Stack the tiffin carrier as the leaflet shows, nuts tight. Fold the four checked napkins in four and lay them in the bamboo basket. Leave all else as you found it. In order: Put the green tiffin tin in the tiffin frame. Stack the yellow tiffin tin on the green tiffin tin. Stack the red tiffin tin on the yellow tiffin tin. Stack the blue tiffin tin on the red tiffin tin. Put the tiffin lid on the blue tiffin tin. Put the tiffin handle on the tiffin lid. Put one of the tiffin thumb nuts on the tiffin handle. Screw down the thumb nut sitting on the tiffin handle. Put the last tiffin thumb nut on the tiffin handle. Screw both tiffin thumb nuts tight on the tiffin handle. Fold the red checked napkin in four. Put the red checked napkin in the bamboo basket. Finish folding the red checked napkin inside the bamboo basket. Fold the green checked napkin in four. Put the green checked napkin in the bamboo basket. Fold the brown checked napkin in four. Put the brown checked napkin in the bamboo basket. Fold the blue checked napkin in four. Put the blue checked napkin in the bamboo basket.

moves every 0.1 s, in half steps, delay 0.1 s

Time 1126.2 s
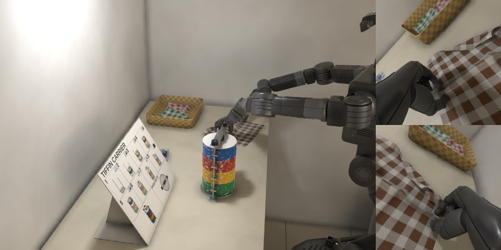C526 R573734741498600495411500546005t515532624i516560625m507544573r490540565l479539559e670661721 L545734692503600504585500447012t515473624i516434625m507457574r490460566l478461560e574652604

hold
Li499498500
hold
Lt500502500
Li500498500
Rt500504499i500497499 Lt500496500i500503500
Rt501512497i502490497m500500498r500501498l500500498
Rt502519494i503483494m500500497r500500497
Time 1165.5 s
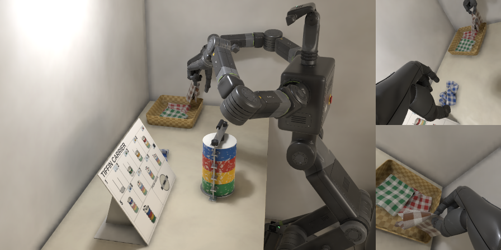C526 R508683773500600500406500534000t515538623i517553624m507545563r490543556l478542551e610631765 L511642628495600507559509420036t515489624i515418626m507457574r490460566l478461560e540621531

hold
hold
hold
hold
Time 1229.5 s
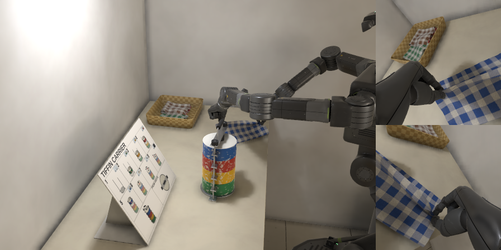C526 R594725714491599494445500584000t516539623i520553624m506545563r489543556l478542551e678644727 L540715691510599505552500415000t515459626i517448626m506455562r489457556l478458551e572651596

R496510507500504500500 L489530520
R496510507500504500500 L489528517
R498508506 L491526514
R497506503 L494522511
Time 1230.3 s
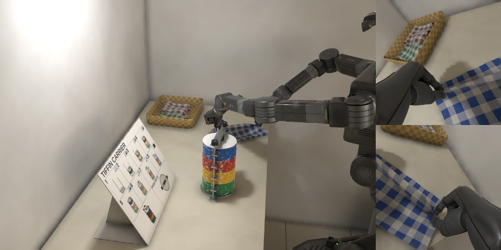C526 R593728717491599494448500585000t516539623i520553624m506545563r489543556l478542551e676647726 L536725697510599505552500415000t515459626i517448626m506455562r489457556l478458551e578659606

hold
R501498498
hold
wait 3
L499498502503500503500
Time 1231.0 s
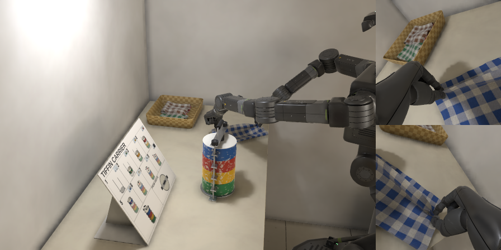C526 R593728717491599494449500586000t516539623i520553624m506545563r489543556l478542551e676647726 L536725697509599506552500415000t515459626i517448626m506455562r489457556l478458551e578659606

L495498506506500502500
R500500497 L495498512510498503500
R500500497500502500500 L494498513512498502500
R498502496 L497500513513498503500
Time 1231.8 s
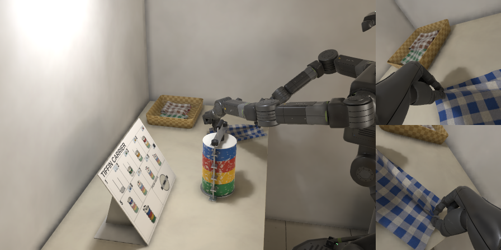C526 R592730716491599494450500587000t516539623i520553624m506545563r489543556l478542551e675648726 L534727703505598520554514417000t515459626i517448626m506455562r489457556l478458551e580663606

R500504497 L500514500507498501500
R501502498 L501512498506498499500
R501502498 L501510498504498498500
hold
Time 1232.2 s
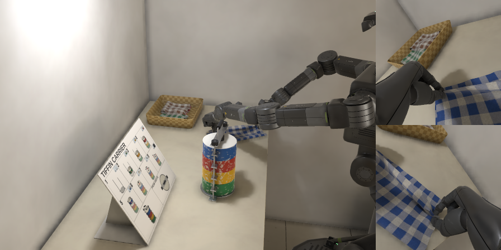C526 R592731716490599495451500587000t516539623i520553624m506545563r489543556l478542551e675649725 L533730704504597524555517419000t515459626i517448626m506455562r489457556l478458551e581666606

L503500497
hold
hold
hold
hold
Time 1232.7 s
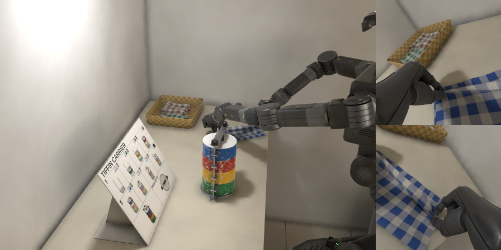C526 R592731716490599495451500587000t516539623i520553624m506545563r489543556l478542551e675649725 L533730704505597524555517419000t515459626i517448626m506455562r489457556l478458551e581666607

hold
L503496497
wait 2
Ri500483493 L503496497
Rt501508497i499491496m500500503r500499502l501499501 Lt502483493i503515493m500501503r500501502l500501501
Rt500493500i498508500m500499506r501497504l501499503 Lt501502498i500497499m500502507r500501503l501501503
Rt501482501i498520501r500498508l501498504 L503496497t500515499i497481501m500500508r500502508l501503506
Rt500480501i497522501m500499509r500499507l501498507 Lt499517499i494482500m500500509r500501505l501502507
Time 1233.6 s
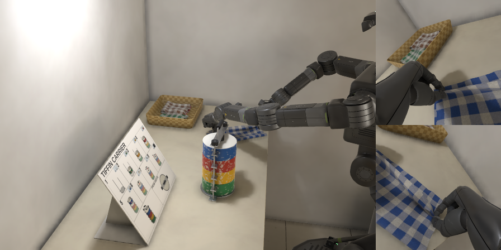C526 R592731716490599495451500587000t515537623i517555624m506544567r490541559l479541553e675649725 L533730704505597524555517419000t515460625i520447625m506457567r490458558l478459553e581666606

Rr500500505 Lt500516499i496484499
Rt499494500i499505500l500499504 Lt500507500i499496499m500500502r500500502
Rt500499500r500500501 Lt500502500m500500501r500500502l500500502
Rr500500501
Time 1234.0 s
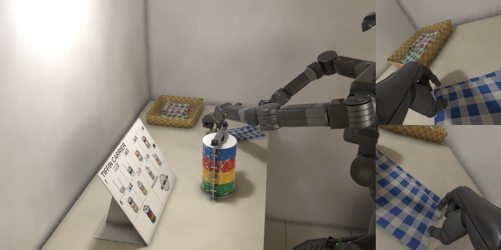C526 R592731716490599495451500587025t515519624i515575625m506543574r490540565l479539560e675649725 L533730703505597524555517419019t515477624i515430625m506456573r490459564l478461559e581666606

Lt500499500r500500502
hold
Lr500501501
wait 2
R499494504500498500500 L503484497
R495486509500494500500 L504468495497500500500
R491478514500488500500 L505450494
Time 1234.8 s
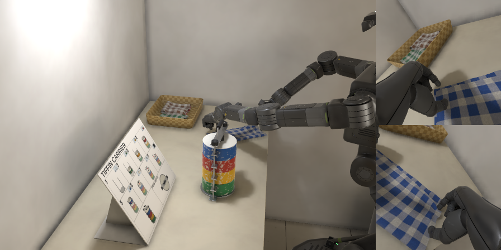C526 R592731717491599495450500587024t515520624i515574625m506543574r490540566l479539560e675648725 L533729704505597524555517419018t515476624i515430625m507456574r490460566l478461560e580665605

R493472512501484498500 L508442491496500502500e475452480
R494468511501484498500 L509436486495502503500
R495464506503486497500 L511436483492504504500
R497462503503486497500e503472503 L514440480490504502500
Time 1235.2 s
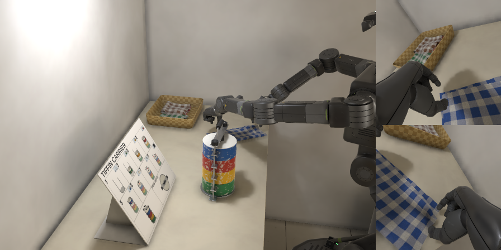C526 R590726719492600494442500581024t515520624i515574625m506543574r490540566l479539560e677645727 L534718702503598521555515418018t515476624i515430625m507456574r490460566l478461560e575655601

R499460502503486497500 L515442479490504502500
R500466500501488498500 L514450480490504502500
R501476498501492498500 L511466483493504502500
R500486500 L509482489
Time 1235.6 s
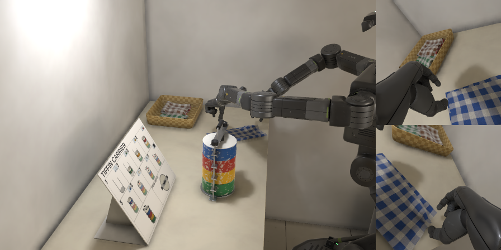C526 R590719720494600495435500576024t515520624i515574625m506543574r490540566l479539560e678640727 L537708698502599514552511415018t515476624i515430625m507456574r490460566l478461560e572648597

R500494500500498500500
hold
hold
hold
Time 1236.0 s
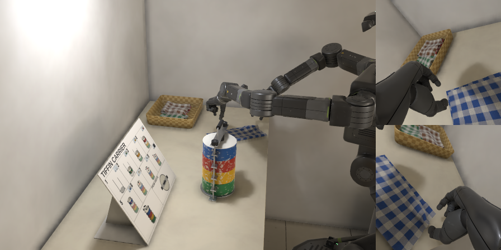C526 R590718720495600495434500575024t515520624i515574625m506543574r490540566l479539560e678640727 L537707697502599513552510415018t515476624i515430625m507456574r490460566l478461560e571647596

hold
hold
L503498500
hold
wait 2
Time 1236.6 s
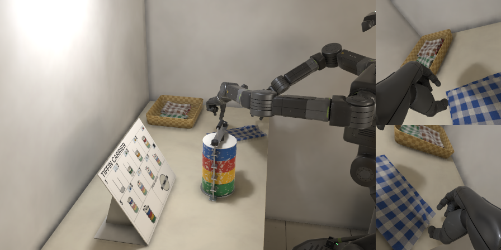C526 R590718720495600495434500575024t515520624i515574625m506543574r490540566l479539560e679640727 L537707698502599513551510415018t515476624i515430625m507456574r490460566l478461560e572647596

R500492497501494498500 L504482483
R497488497503486500500 L506466464499500502500
R494484495503476500500 L510446444497500503500e477452443
R491484492503470500500 L516438430495502503500
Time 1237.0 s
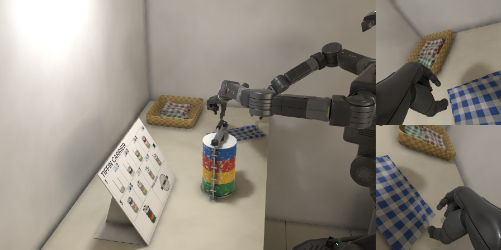C526 R589717720496600496428500569024t515520624i515574625m506543574r490540566l479539560e679639728 L538702692501599512551510415018t515476624i515430625m507456574r490460566l478461560e569643589

R488484493504468498500 L518430424
R485488493504468498500 L519432423496502502500
R484490492504468498500 L521432424496500502500
R483494489504468498500e491490495 L522432422495500503500
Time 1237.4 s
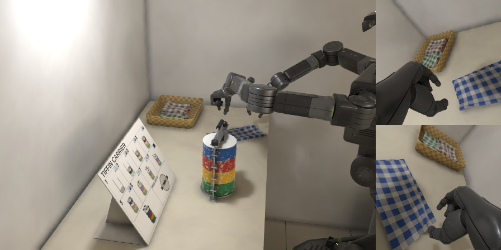C526 R586715719498600498415499552024t515520624i515574625m506543574r490540566l479539560e679638728 L542689677499599510550509414018t515476624i515430625m507456574r490460566l478461560e566633574

R483494489504468498500e488488493 L524434424495500503500e504458429
R482496488501466498500 L524434424495502503500e504462429
R480496489503468500500 L525434425e507466431
R482498488503468500500 L528436425497502500500
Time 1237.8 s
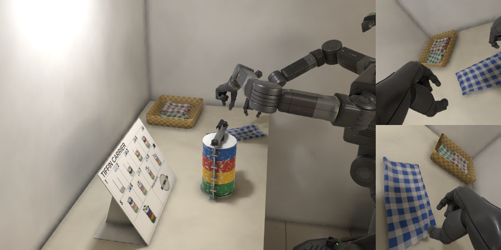C526 R582714717499600499405500532024t515520624i515574625m506543574r490540566l479539560e677636726 L546677662497600507550508414018t515476624i515430625m507456574r490460566l478461560e566626559

R479500485503468500500 L530436426497504500500
R477504484503468500500 L532440426
R476510483503466500500 L535440425500506500500
R474514481504466501500 L540440426500506500500
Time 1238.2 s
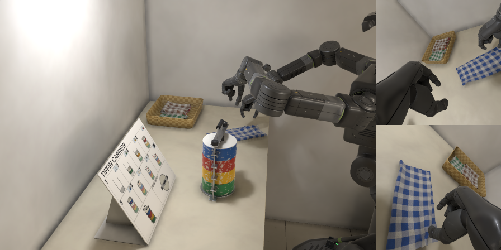C526 R577715714500600501401500510024t515520624i515574625m506543574r490540566l479539560e673638725 L552665648496600507548508413018t515476624i515430625m507456574r490460566l478461560e569623544

R472520480503468503500 L544440427500506500500e524488429
R469522477502468501500 L548440428500504500500
R468526476503466500500 L553440429500504500500
R466528475503466500500 L555442429500504500500
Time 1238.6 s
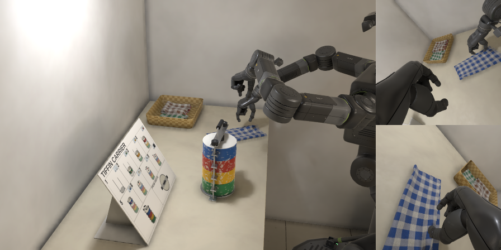C526 R571720709499600503401500488024t515520624i515574625m506543574r490540566l479539560e668645721 L561654634496600508545509411018t515476624i515430625m507456574r490460566l478461560e574621530

R463532475504466501500 L555444429498506499500
R463534475503468503500 L554446431
R471528479503474503500 L547456446500504500500
R481520485502482501500 L536468462
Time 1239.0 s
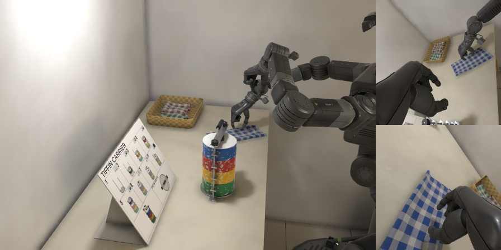C526 R564727705498600504405500468024t515520624i515574625m506543574r490540566l479539560e661655715 L570644621496600508542509410018t515476624i515430625m507456574r490460566l478461560e579623520

R491508492502490501500 L521482481
hold
hold
hold
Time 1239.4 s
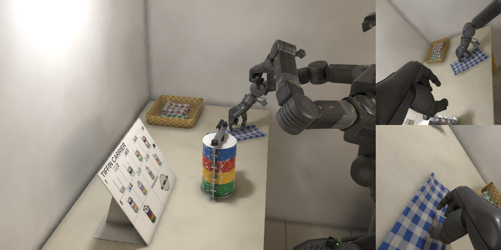C526 R562728704498600505407500463024t515520624i515574625m506543574r490540566l479539560e659657713 L573642618496600508542509410018t515476624i515430625m507456574r490460566l478461560e580623518

hold
hold
R503498503 L504498501
R505498504
hold
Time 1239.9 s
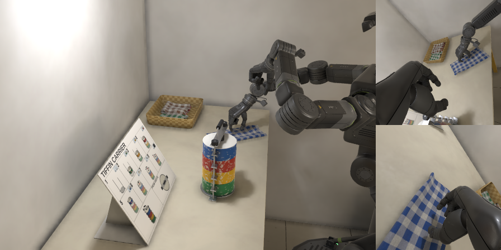C526 R563728704498600505407500463024t515520624i515574625m506543574r490540566l479539560e659657713 L573642618496600508542509410018t515476624i515430625m507456574r490460566l478461560e580623518

hold
hold
R503502500
R503506500
R506514499
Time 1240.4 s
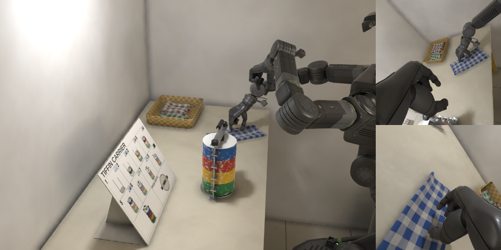C526 R563729704498600505407500463024t515520624i515574625m506543574r490540566l479539560e659658713 L573642618496600508542509410018t515476624i515430625m507456574r490460566l478461560e580623518

R506518499
R506520499501500498500
R503518500e492506491
R502514501e494504492
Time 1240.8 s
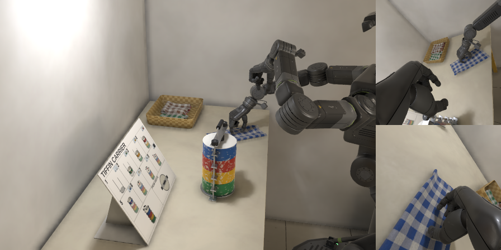C526 R563733704499600505407501463024t515520624i515574625m506543574r490540566l479539560e659660712 L573642618496600508542509410018t515476624i515430625m507456574r490460566l478461560e580623518

R502510501e497504495
hold
Rt500500501
hold
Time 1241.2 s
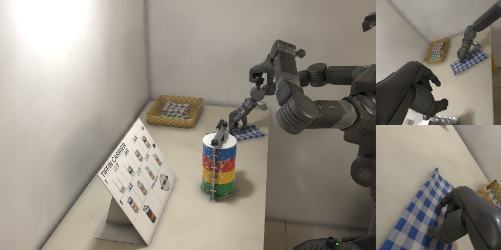C526 R563734704498600505407501464024t515520625i515574625m506543574r490540566l479539560e659660712 L573642618496600508542509410018t515476624i515430625m507456574r490460566l478461560e580623518

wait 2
Rt500506500i500496500
hold
Ri500496500
R503504500t500506499i500496500
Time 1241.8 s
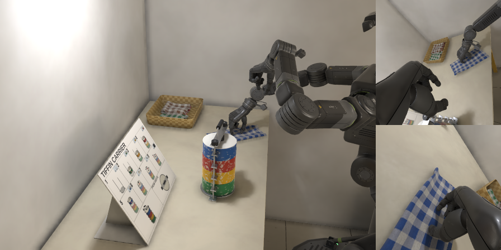C526 R563734704499600506407501464019t514523625i515571625m507543574r490540566l479539560e658660712 L573642618496600508542509410018t515476624i515430625m507456574r490460566l478461560e580623518

Rt501505500i500496500
Ri500495500
Rt501502500i501498500
Rt501507498i501493498m500500498r500500498l500500498
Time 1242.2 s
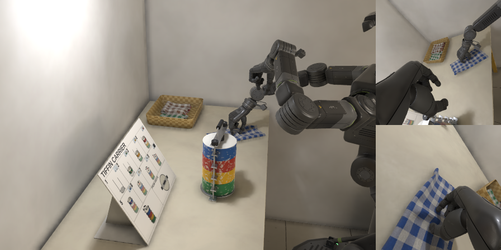C526 R563734704499600506407501464013t514527625i515567625m507543574r490540566l479539560e658660712 L573642618496600508542509410018t515476624i515430625m507456574r490460566l478461560e580623518

Rt501511497i501490497m500500497r500500497l501500497
Rm500500497
Ri501495499m500500497r500500497l501501497
Rm500500497r500500497
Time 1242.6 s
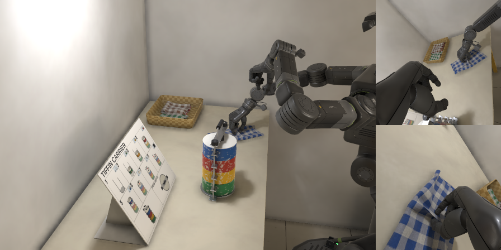C526 R563734704499600506407501464000t515536622i516558623m507543571r490540563l479539557e658660712 L573642618496600508542509410018t515476624i515430625m507456574r490460566l478461560e580623518

Ri500498500m500500497l501500498
Rm500500497r500500497l500500498
Rt500499501i499501501m500500497l500500498
Rt500498501i499502501m500500497r500501498
Rt500497501i499503501m500501499l500501499
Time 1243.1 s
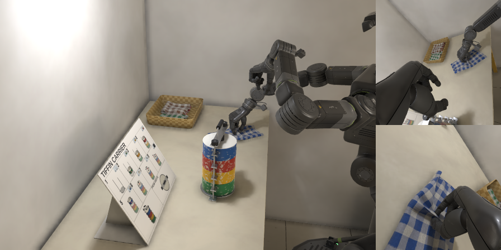C526 R563734704499600506407501463000t515537622i516557623m507544567r490540559l479540554e658660712 L573642618496600508542509410018t515476624i515430625m507456574r490460566l478461560e580623518

Rt500497501m500500501r500501500l500501501
Ri499503501m500500503r499501502l500500502
Rt500497501i499504501m500500503r500500503
Rt501498501i500502501m499500504r500500503l500499503
Rt501505499i501495499m499500502l501500501
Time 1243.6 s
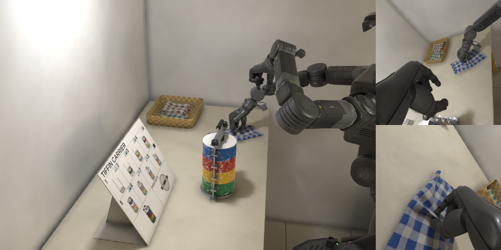C526 R563734704498600505407501463001t515535623i516559624m507544568r490541561l478540555e658660712 L573642618496600508542509410018t515476624i515430625m507456574r490460566l478461560e580623518

Rt502512496i502488496m500500499r500500499l501500499
Rt502517494i503484494m500500497r500500497l501501498
Ri502487495l500500498
Rm500500497r500500497l500500498
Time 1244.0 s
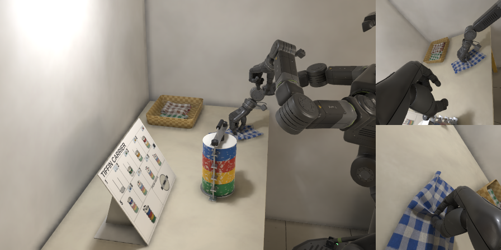C526 R563734704498600505407501463000t516540622i517555623m506544568r490541560l479540555e658660712 L573642618496600508542509410018t515476624i515430625m507456574r490460566l478461560e580623518

Ri502487495m500500497r500501497l500500498
Rt501514495i502486494m500500497l500501498
Rm500501498l500501498
Rm500501498r499501499
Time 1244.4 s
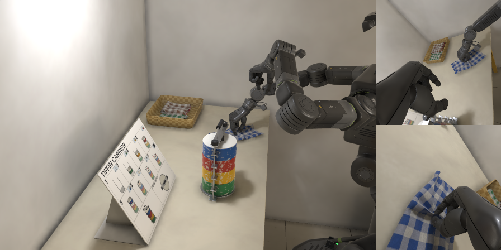C526 R563734704498600505407501463000t516541622i516555623m506544564r490542557l478541552e658660712 L573642618496600508542509410018t515476624i515430625m507456574r490460566l478461560e580623518

Rr499501499l500501499
Ri503485494
Rr500501499
hold
R503498500t501514495
R503490500
R504480501t501515494i502484493
R502470501497500500500
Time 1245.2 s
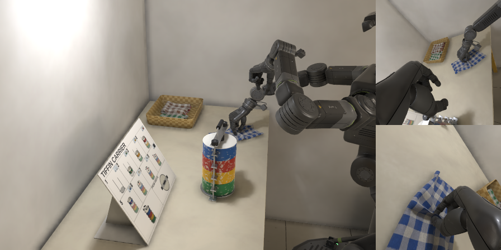C526 R563733704499600505407501463000t516541622i518556624m506545563r490543556l478542551e659659712 L573642618496600508542509410018t515476624i515430625m507456574r490460566l478461560e580623518

R503464500
R503464500
R504464501
R502464501
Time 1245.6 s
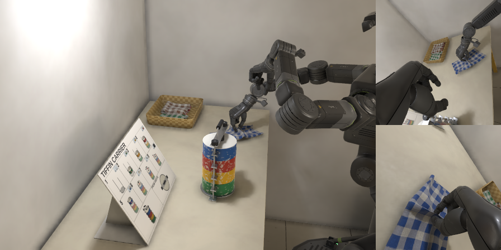C526 R563726704499600504407500463000t517541622i518556624m506545563r490543556l478542551e660656714 L573642618496600508542509410018t515476624i515430625m507456574r490460566l478461560e580623518

R502466501497500500500
R503474500
R503484500
hold
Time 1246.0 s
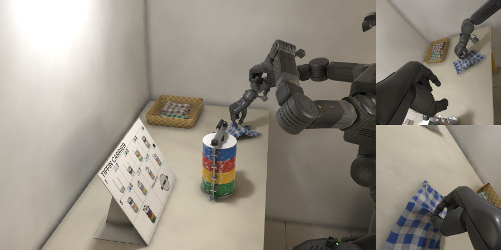C526 R563722704499600503407500463000t517541622i518556624m506545563r490543556l478542551e661653715 L573642618496600508542509410018t515476624i515430625m507456574r490460566l478461560e580623518

R502496501
hold
hold
R503488500
R503478500
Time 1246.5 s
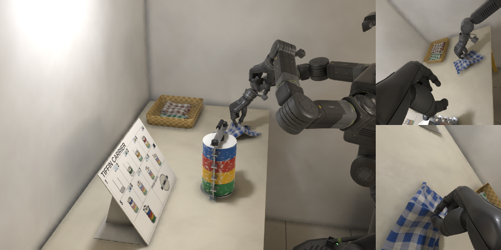C526 R563721704499600503407500463000t517541622i518556624m506545563r490543556l478542551e660653715 L573642618496600508542509410018t515476624i515430625m507456574r490460566l478461560e580623518

R503464500498500499500e502478504
R504458501e499474504
R503452503496500499500e502474504
R502454501
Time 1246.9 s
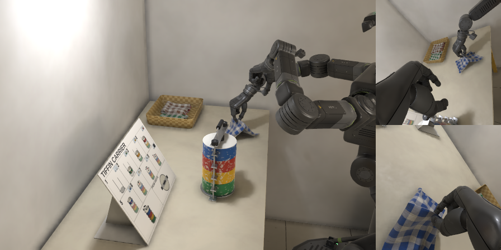C526 R563714704499600502407500463000t517541622i518556624m506545563r490543556l478542551e661649716 L573642618496600508542509410018t515476624i515430625m507456574r490460566l478461560e580623518

R502452501496500499500
R503454500
R504452501498502499500
R504452501500504500500
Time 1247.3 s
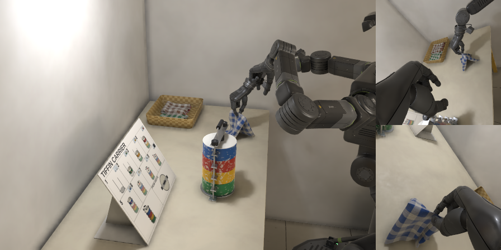C526 R563705704500600500407500464000t517541622i518556624m506545563r490543556l478542551e661644717 L573642618496600508542509410018t515476624i515430625m507456574r490460566l478461560e580623518

R505454504
R505454504500504500500
R506454505500504500500e507468504
R506452505500504500500
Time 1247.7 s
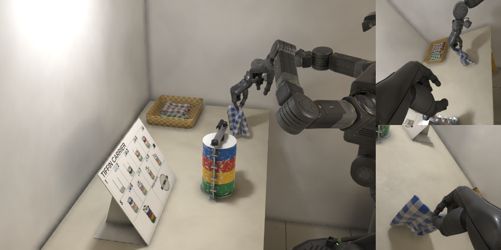C526 R564696705500600500406500467000t517541622i518556624m506545563r490543556l478542551e663639718 L573642618496600508542509410018t515476624i515430625m507456574r490460566l478461560e580623518

R507462504
R506472502500502500500
hold
hold
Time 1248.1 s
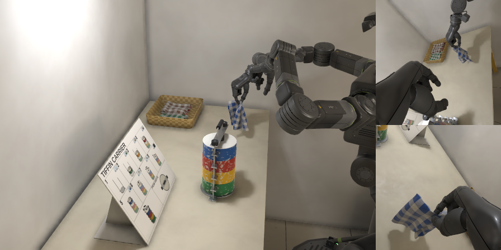C526 R564691705500600500405500468000t517541622i518556624m506545563r490543556l478542551e664636718 L573642618496600508542509410018t515476624i515430625m507456574r490460566l478461560e580623518

R503498500
hold
hold
hold
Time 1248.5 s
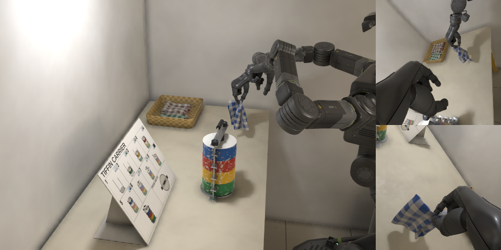C526 R564691705500600500405500468000t517541622i518556624m506545563r490543556l478542551e664636718 L573642618496600508542509410018t515476624i515430625m507456574r490460566l478461560e580623518

hold
hold
hold
hold
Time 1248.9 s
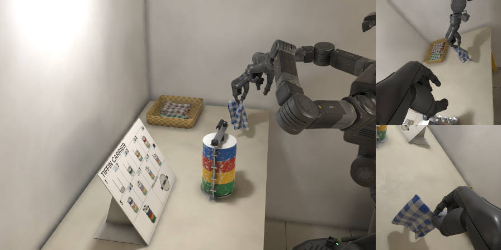C526 R564691705500600500405500468000t517541622i518556624m506545563r490543556l478542551e664636718 L573642618496600508542509410018t515476624i515430625m507456574r490460566l478461560e580623518

hold
hold
hold
hold
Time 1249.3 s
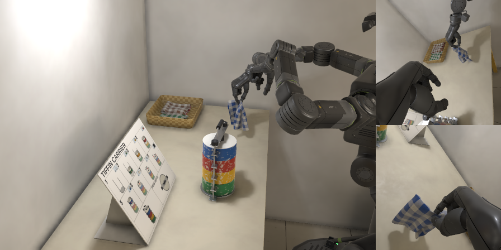C526 R564691705500600500405500468000t517541622i518556624m506545563r490543556l478542551e664636718 L573642618496600508542509410018t515476624i515430625m507456574r490460566l478461560e580623518

hold
hold
hold
R472498490
R453498485
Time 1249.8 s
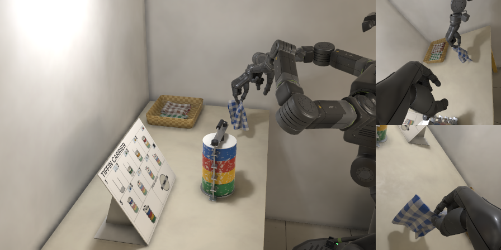C526 R563691705500600500405500468000t517541622i518556624m506545563r490543556l478542551e662636717 L573642618496600508542509410018t515476624i515430625m507456574r490460566l478461560e580623518

R504498498
R575496525e571482553
R550496521 L506496502
R460496488
